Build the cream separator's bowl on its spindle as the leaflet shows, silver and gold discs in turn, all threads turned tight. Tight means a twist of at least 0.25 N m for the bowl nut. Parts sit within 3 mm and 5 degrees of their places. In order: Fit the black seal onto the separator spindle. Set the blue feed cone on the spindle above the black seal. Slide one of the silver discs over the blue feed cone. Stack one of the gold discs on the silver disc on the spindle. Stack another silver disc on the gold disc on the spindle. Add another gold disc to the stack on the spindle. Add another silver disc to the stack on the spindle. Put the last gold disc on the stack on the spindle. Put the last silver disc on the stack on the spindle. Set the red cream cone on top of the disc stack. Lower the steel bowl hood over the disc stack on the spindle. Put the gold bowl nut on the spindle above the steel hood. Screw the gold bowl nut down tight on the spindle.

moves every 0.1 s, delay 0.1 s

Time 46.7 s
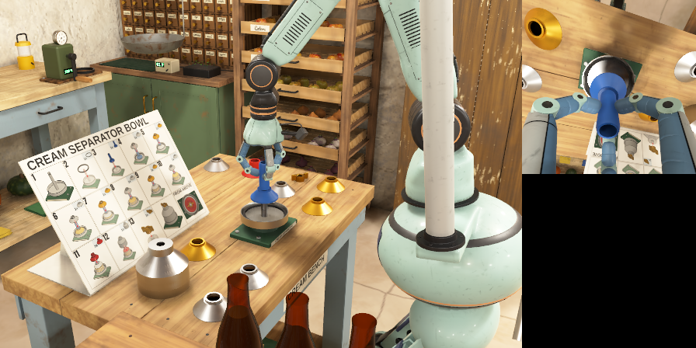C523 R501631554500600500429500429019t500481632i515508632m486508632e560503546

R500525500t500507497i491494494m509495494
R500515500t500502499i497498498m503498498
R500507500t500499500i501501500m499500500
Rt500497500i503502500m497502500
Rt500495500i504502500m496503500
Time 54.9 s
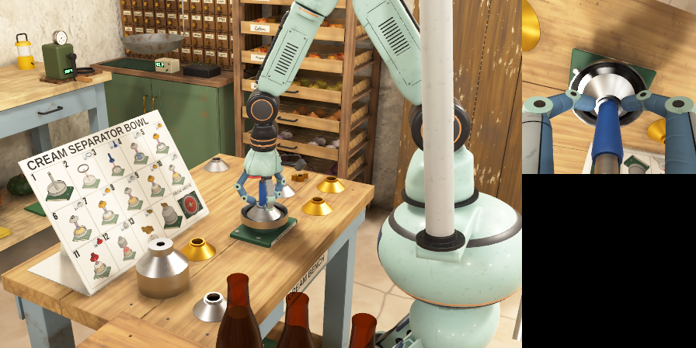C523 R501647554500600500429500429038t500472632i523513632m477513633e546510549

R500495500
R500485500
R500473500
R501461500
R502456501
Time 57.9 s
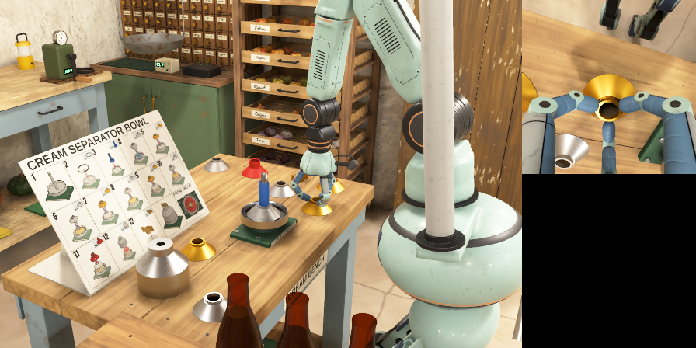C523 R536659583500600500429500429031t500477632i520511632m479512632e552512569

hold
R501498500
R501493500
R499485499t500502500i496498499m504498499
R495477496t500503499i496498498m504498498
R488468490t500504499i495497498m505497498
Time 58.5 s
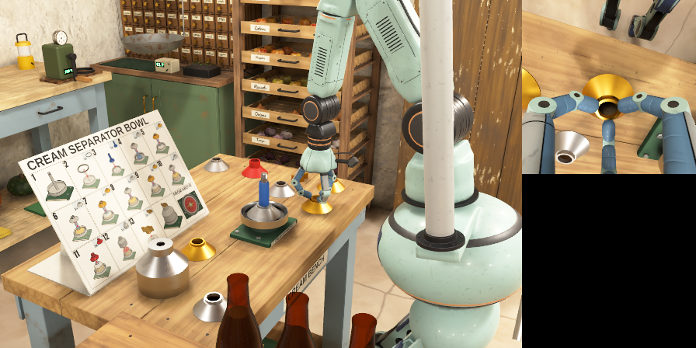C523 R536656583500600500429500429028t500477632i518510632m481510631e555510566

R481461485t500505498i494497497m506497497
R478457482i493496496m507496497
R477456481t500506497i492496495m507496496
R476457481i491495495m508495496
R475458481t500507496i490495494m509495495
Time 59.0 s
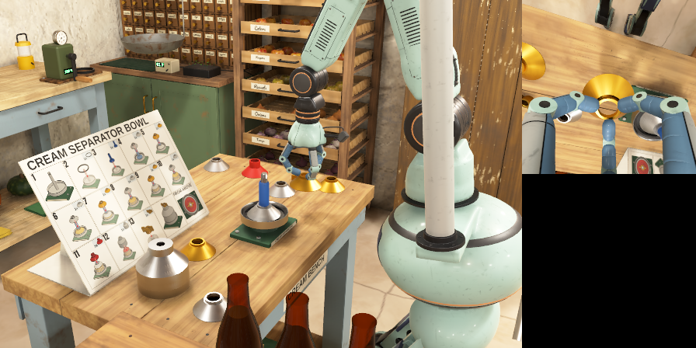C523 R527635575500600501429500429027t500477632i519510632m482510632e569500551

R473462478m509494494
R469469475t500508495i489494493m510494493
R465480472m511494493
R463491471t500509495i488493492m511493493
R469499476
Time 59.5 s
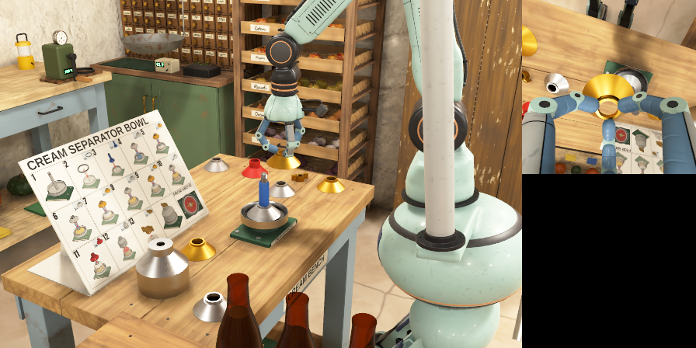C523 R511617562500600501429501429027t500477632i519510632m482510632e575498545

R478502482
R489502490
Rt500506496i491495494m508495495
hold
hold
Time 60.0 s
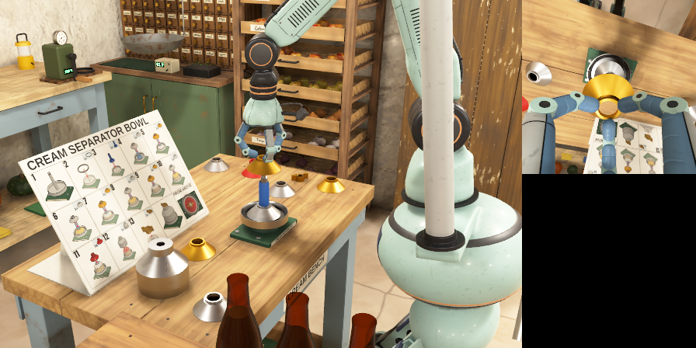C523 R501617554500600500429500429027t500477632i519510632m482510632e568500545

R500508500
R499517500
R499525500
R500530500
R500529500
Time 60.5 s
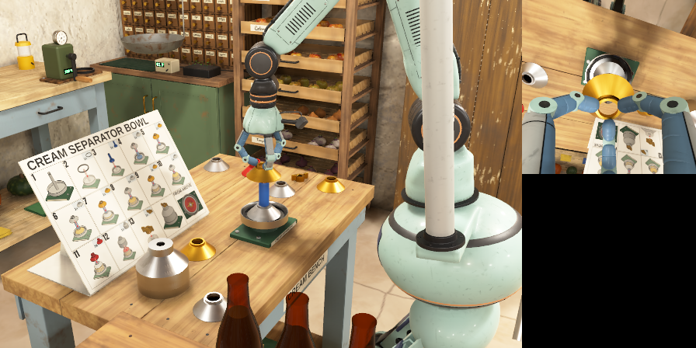C523 R501623554500600500429500429027t500477632i519510632m482510632e564501546

R500526500t500507496i490495494
R501528500i491495494
R500529500
R500527500
R500522500t500505497i493496496m506496496
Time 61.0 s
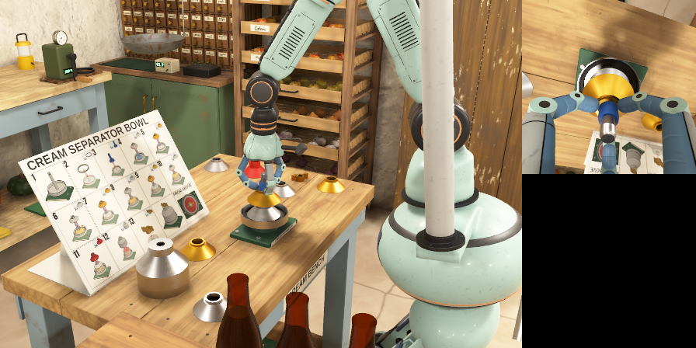C523 R501639554500600500429500429027t500477632i519510632m482510632e552506548

R500513500t500502499i497499499m502498499
R500507500t500499500i501501500m499501500
Rt500497500i503502500m497502500
Rt500494500i505503500m495503500
Ri506503500m494503500
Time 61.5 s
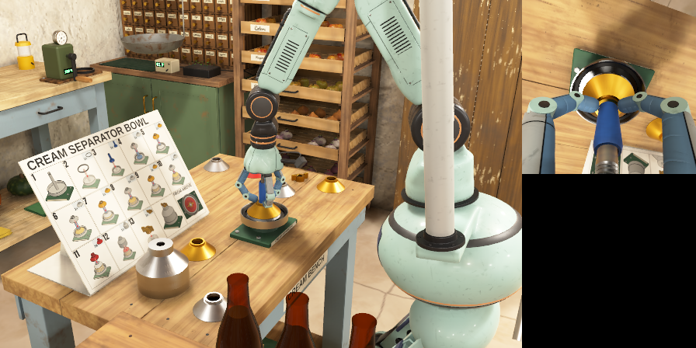C523 R501646554500600500429500429029t500476632i519511632m481511632e547509549

Ri504502500
hold
R500495500
R500486500
R500473500
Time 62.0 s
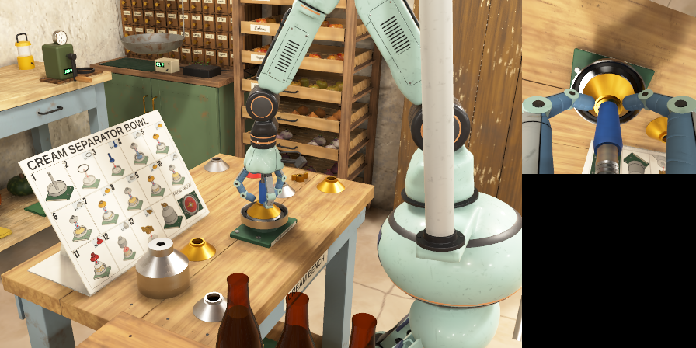C523 R501645554500600500429500429041t500471632i525514632m475514632e548509549

R501461500
R502458501
R503465505
R507481512
R514499523
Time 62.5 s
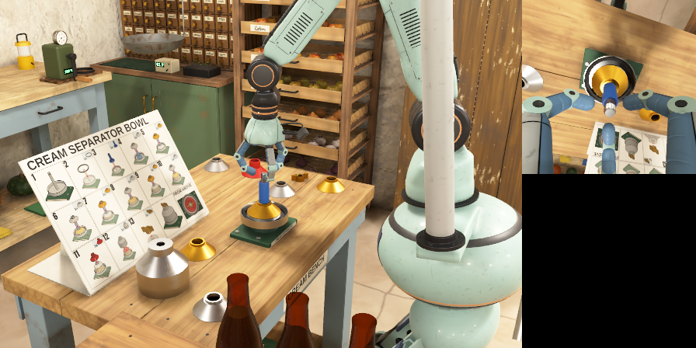C523 R502627555499600500429500429041t500471632i525514632m475514632e562502546

R519511533
R521518540
R519521544
R516521547
R512522550
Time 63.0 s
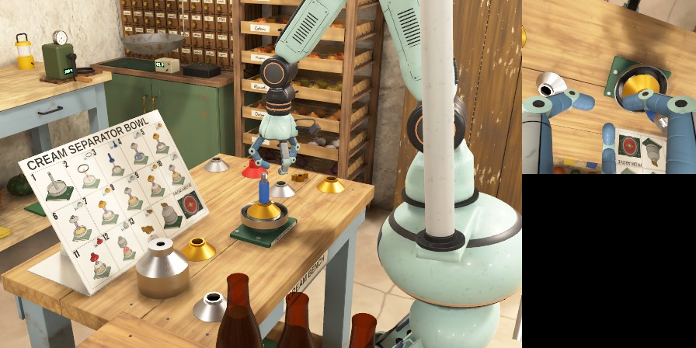C523 R511632573499600499429499429041t500471632i525514632m475514632e562503552

R508522550
R504521550
R500520549
R498519545
R497515535
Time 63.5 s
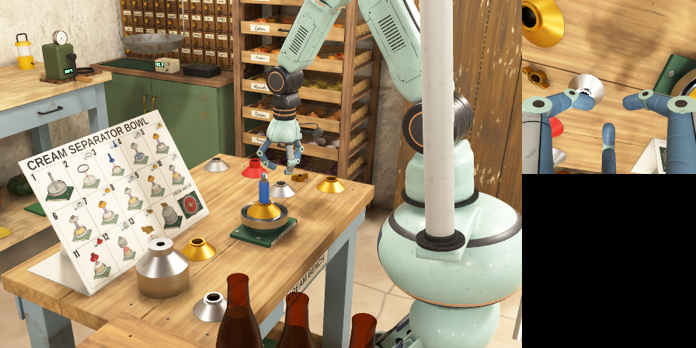C523 R515643600500600499429499429041t500471632i525514632m475514632e554511567

R497509522501501500500
hold
R499501502
hold
hold
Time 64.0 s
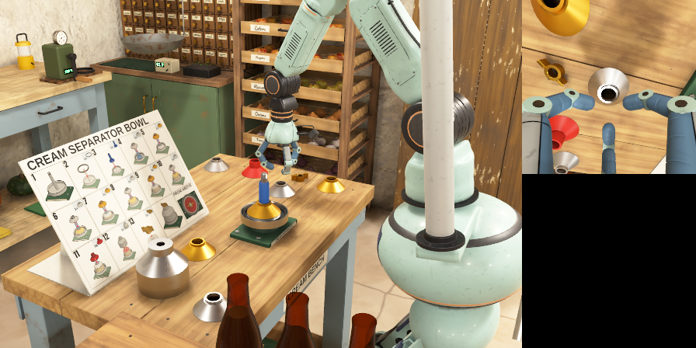C523 R513648610500600500429500430041t500471632i525514632m475514632e551516574

R500507499
R500514499
R500521500
R500523500t500506500i496498500m504498500
R499520500
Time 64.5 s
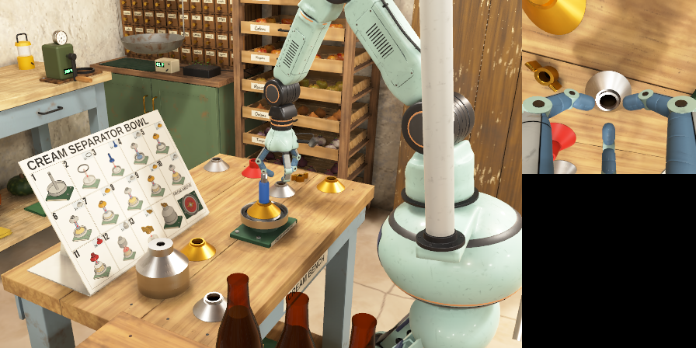C523 R513655610500600500429500430041t500471632i525514632m475514632e548518576

R500514500i496498500
R500507500t500503500i496498500m504498500
R500502500t500499501i500500501m504498501
Rt500499499i498499499m502499499
Rt500500499i496498498m503498498
Rt500501499
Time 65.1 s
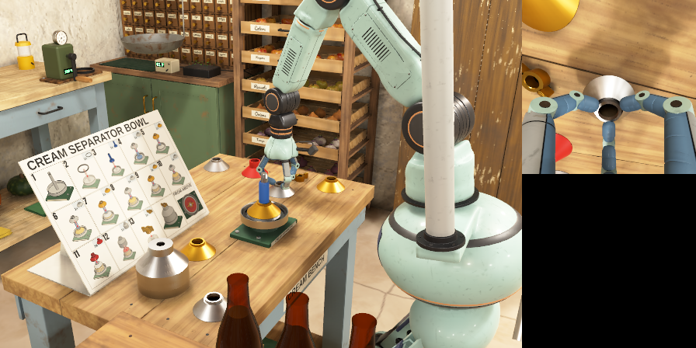C523 R513659610500600500429500430031t500476632i521512632m480511632e545522579

R500498500m503499499
R500493500
R500485499t500503499i496498499m503498499
R500478496i496498499m503498499
R497471486t500504499m504498498
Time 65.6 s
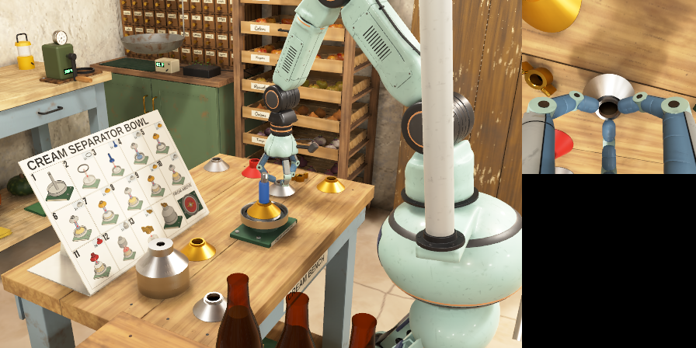C523 R513656610500600500429500430028t500477631i518510631m481511631e547520577

R495465476i494497497m506497497
R493463468t500505498i493496497
R492464464t500506498i493496496m507496497
R492465463t500506497i492495495m508495496
R492465463t500507496i491495494m509495495
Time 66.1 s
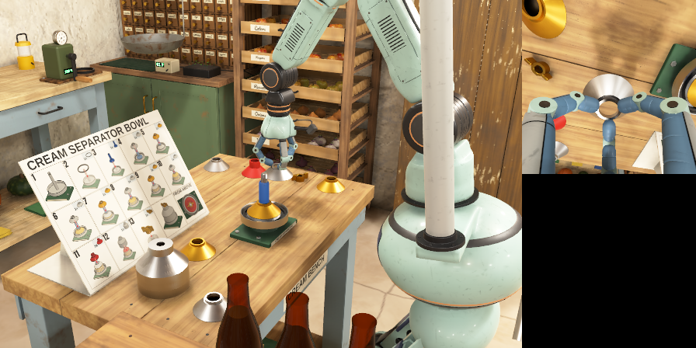C523 R510638597500600501429500430027t500478632i518511632m481511632e555509563

R492465463i490494494
R491466463t500508495i490494493m510494493
R490471460
R490478457t500509495i488493492m511493493
R490487455
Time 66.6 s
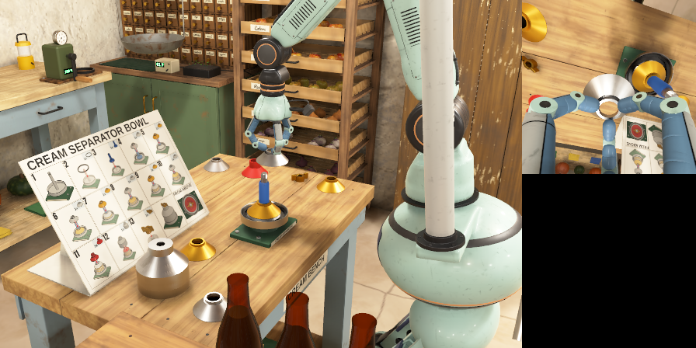C523 R506620576500600501429500430027t500478632i518511632m482511632e567501550

R489494455
R491499463
R494501473
R497502486
R499501496t500506496i491495494m508495495
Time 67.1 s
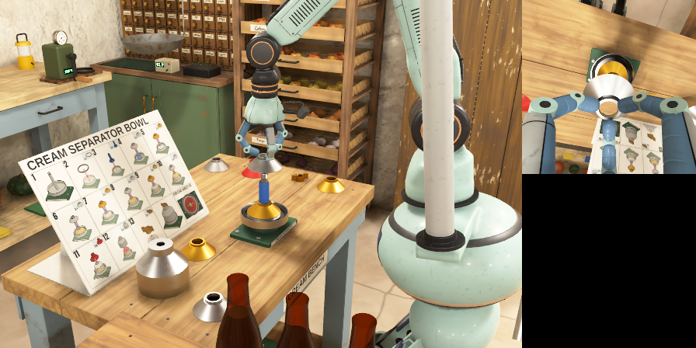C523 R502616555500600501429500430027t500478633i518511632m482511632e569499545

hold
hold
R499511501
R499522501
R499531501
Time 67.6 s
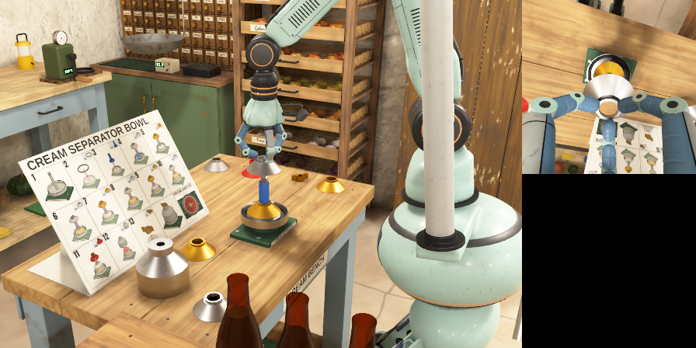C523 R501618554500600500429500430027t500478632i518511632m482511632e567500545

R500535500
R500534500t500507496m509495495
R500532500t500508495i490494493m510494494
R500529500t500509495i488493492m511494493
R500526500t500507496i490495494m509495495
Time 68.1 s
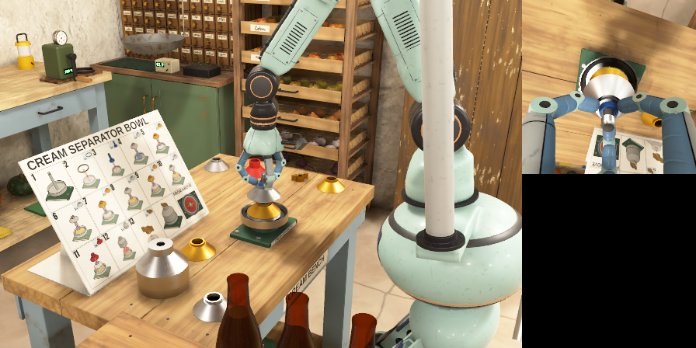C523 R501636554500600500429500430027t500478632i518511632m482511632e554505548

R500517500t500502498i497498498m503498498
R501508500t500499500i501501500m499501500
R501503500500499500500t500496500i503502500m497502500
Rt500494500i505503500m495503500
Ri506503500m494503500
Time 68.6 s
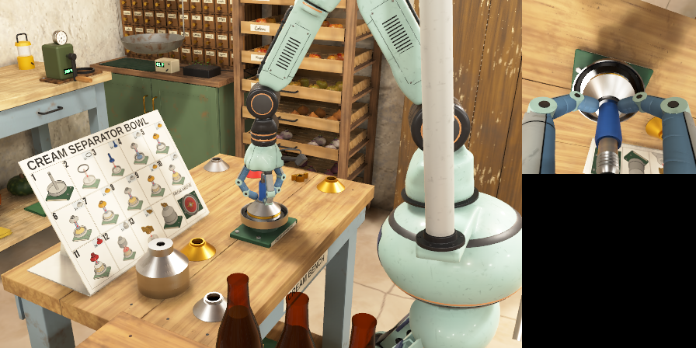C523 R501644554500600500429500429029t500477632i519511632m481511632e548509549

Rt500497500
Ri502501501m498501501
R500495500
R500485500
R500472500
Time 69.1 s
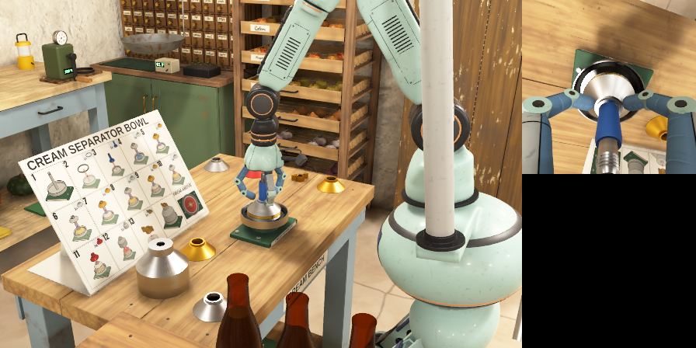C523 R501644554500600500429500429041t500471632i524514633m475514633e549508549

R500460500
R497458499
R491468499
R481486497
R469504494
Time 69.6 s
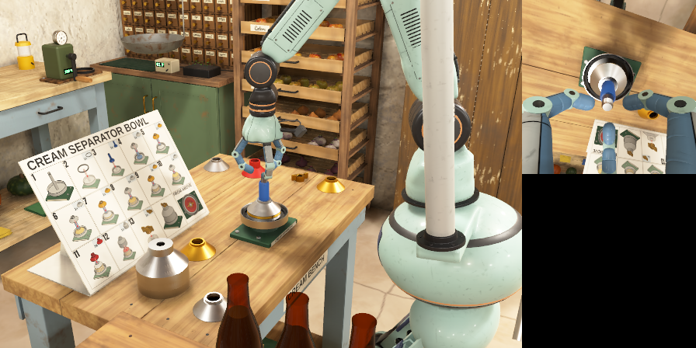C523 R500625554500600500429500429041t500471632i524514633m475514633e561502546

R461517490
R458524484
R457527478
R460527473
R464526469
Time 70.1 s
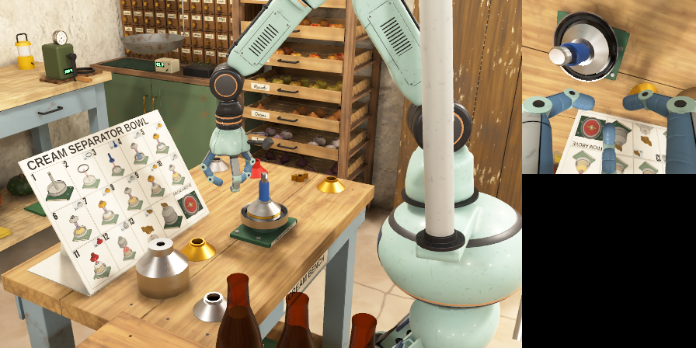C523 R480633547501600500429501429041t500471632i524514633m475514633e543512545

R467526465
R473523467
R480518472
R489511482
R496505492
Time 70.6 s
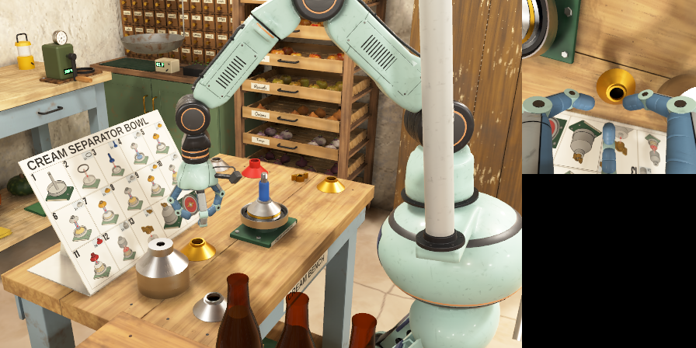C523 R464646530501600500429501429041t500471632i524514633m475514633e527524538

hold
R500500500
hold
R500503500
R501510500
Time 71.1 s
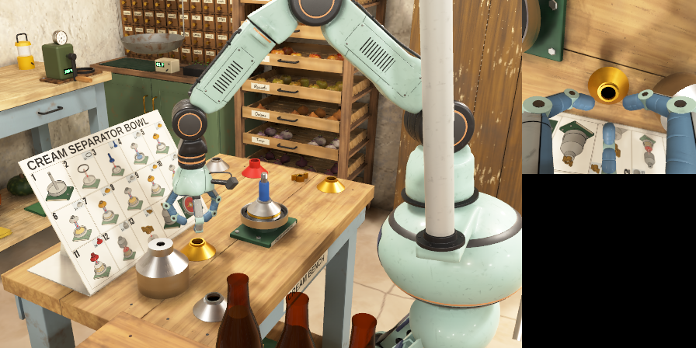C523 R462647528500600500429500429041t500471632i524514633m475514633e526526537

R501518500
R500524500
R500523500500500501500t500506500i495497500m505497500
R500518500
R500512500
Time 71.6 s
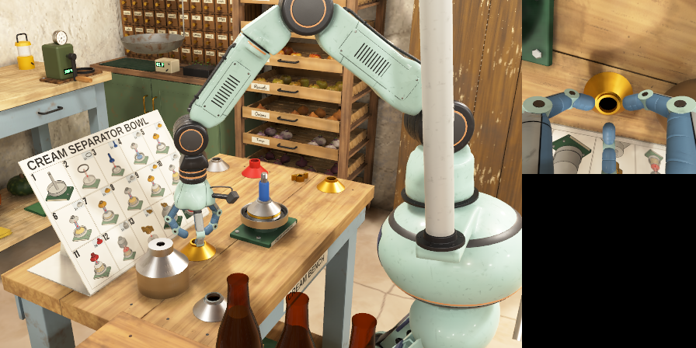C523 R463657528500600500429500429039t500472632i524514633m476514633e522530536

Rt500503501i495497500m505497500
R500503500t500499500i497499499m503499499
Rt500501499i494497497m506497497
Rt500501498
R501501500i494498497
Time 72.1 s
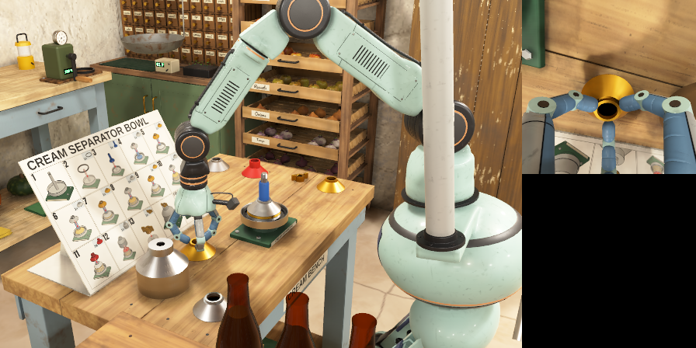C523 R462659528499600500429499429032t500476632i521511633m479512633e520532536

R501497501
R501491501i495499498m505498498
R501481501t500503499i497498499
R506472504t500504499i496497499m503498499
R514463510i496496498m504497498
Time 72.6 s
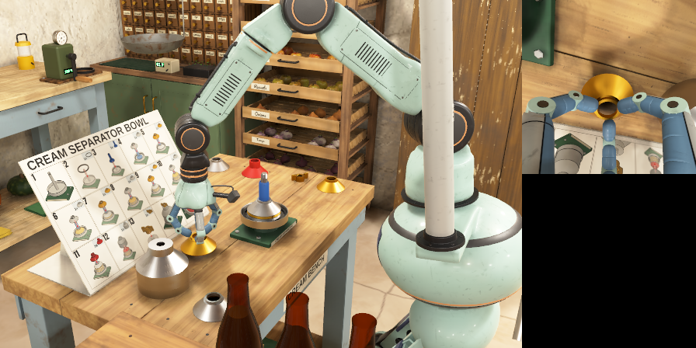C523 R463653528499600500429499429028t500476632i518510631m482511632e523529537

R522458514t500505498i494495497m505496498
R526456517t500506498m506495497
R527458517t500507497i493495496
R527458518i492494495m507495496
R528460520t500508496i491494494m508494495
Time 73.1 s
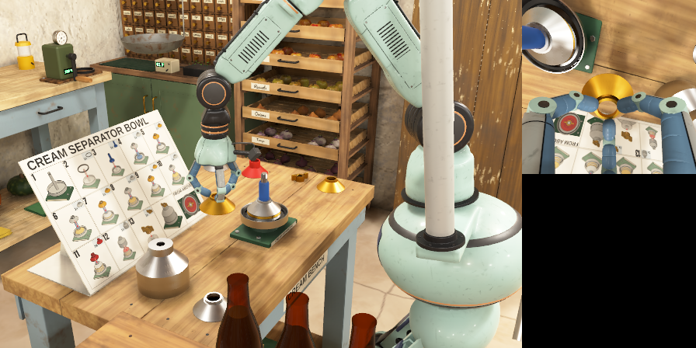C523 R476631537499600500429499429027t500476633i518510632m482511632e540513541

R532465522t500509495i491493493
R536473524i490493493m509493494
R539485526t500510494i489492492
R537495525m510492493
R530500520
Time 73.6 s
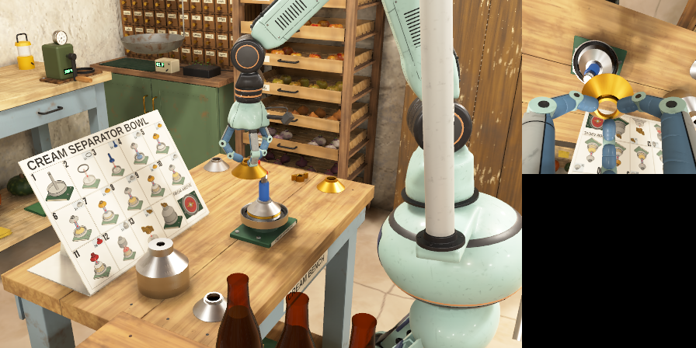C523 R494617549499600500429499429027t500476633i518510632m482510632e562502544

R519501513
R508501505t500509495i490492493m508493495
R502500501t500508495i492493494m506494496
hold
hold
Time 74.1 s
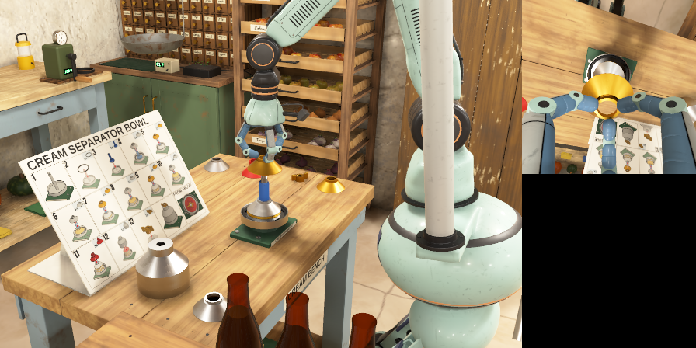C523 R501617554499600500429499429027t500476633i518510632m482510632e569499545

R499510500500500499500
R498520499
R498529499
R499533500
R500532500t500509495i492492494
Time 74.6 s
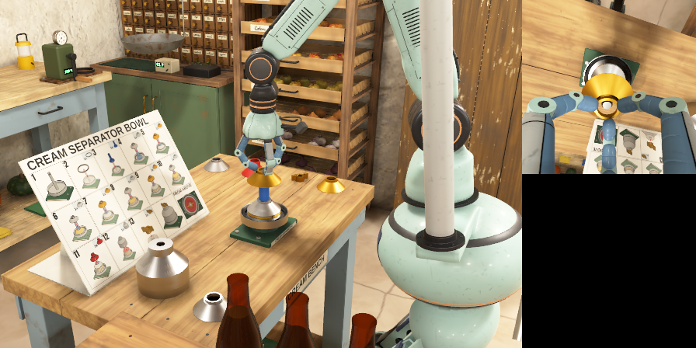C523 R501626554500600500429500429027t500476633i518510632m482510632e563502546

R500529500i491491493m507493496
R500527500t500511494i490491492m508492495
R500523500t500508496i491493494m507494496
R501516500t500503499i497499498m503499498
R501508500t500498500i500502500m500501499
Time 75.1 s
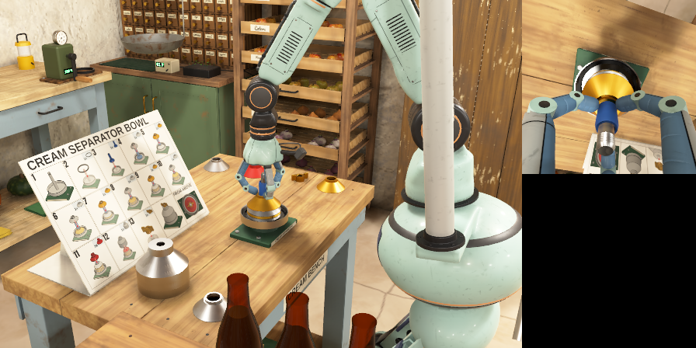C523 R501641554500600500429500429027t500477633i519508632m481509633e551507548

R500503500t500496500i502503500m498503499
Rt500493500i504504500m496504499
Rt500495500i507506500m494505500
Rt500498500i505504500m496503500
R500498500
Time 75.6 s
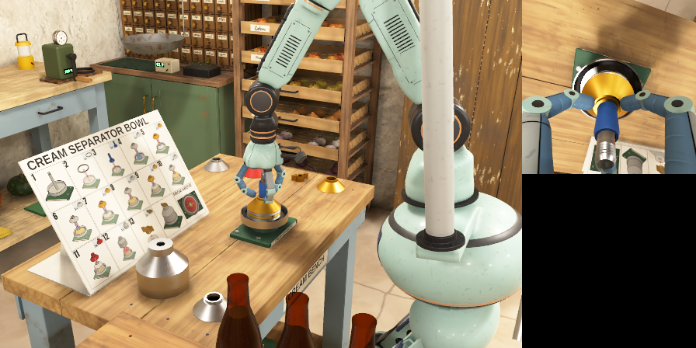C523 R501642554500600500429500429039t500471633i523513632m477514632e549508548

R500490500
R500480500
R500467500
R500460498
R498466492
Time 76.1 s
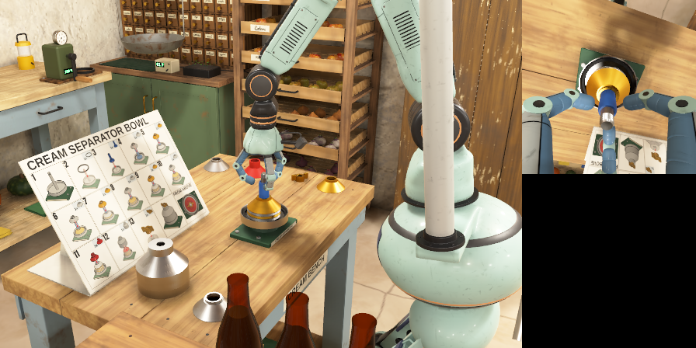C523 R501631554500600500429500429041t500471633i525514632m476514632e556504547

R494478484
R489494472
R486507461
R485514455
R484515454
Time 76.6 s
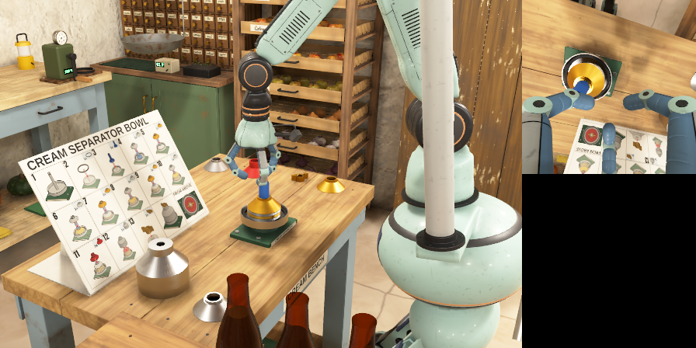C523 R496626540500600500429501429041t500471633i525514632m476514632e560502543

R484516452
R484516451
R484516452
R484516452
R484516452
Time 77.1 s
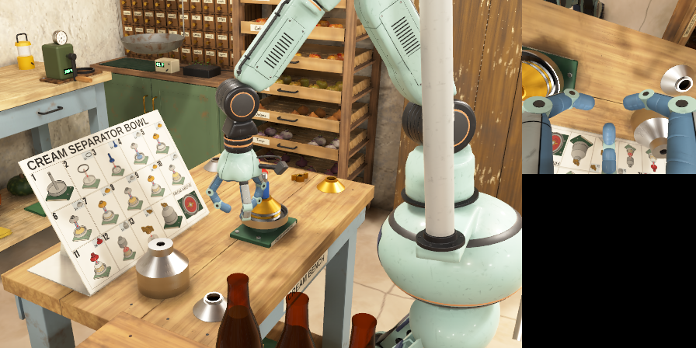C523 R488634514501600501429501429041t500471633i525514632m476514632e546509534

R484516452
R484515453
R485515453
R485515454
R485515455
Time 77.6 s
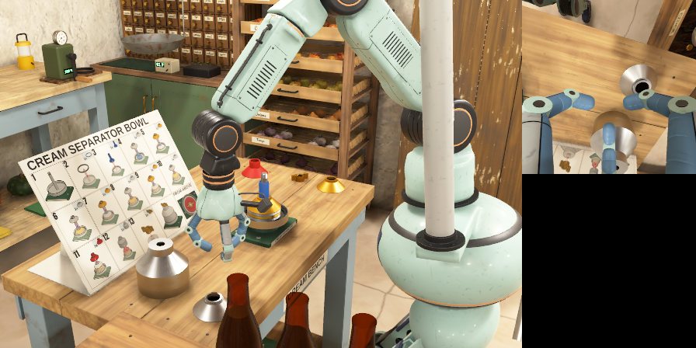C523 R479643487501600501429501429041t500471633i525514632m476514632e535519520

R488512465
R492508475
R496504487
hold
hold
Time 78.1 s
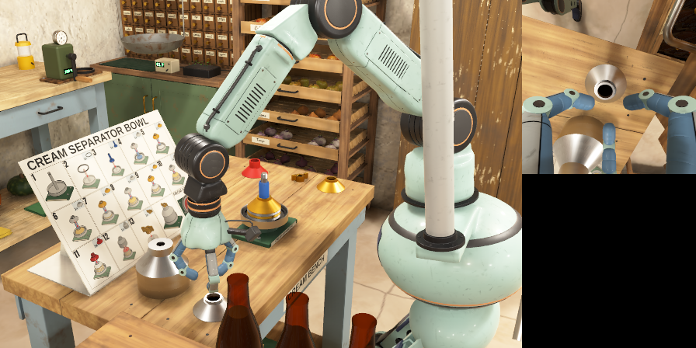C523 R475647473501600500429501429041t500471633i525514632m476514632e529528510

hold
hold
R502507501
R504515503
R504521503
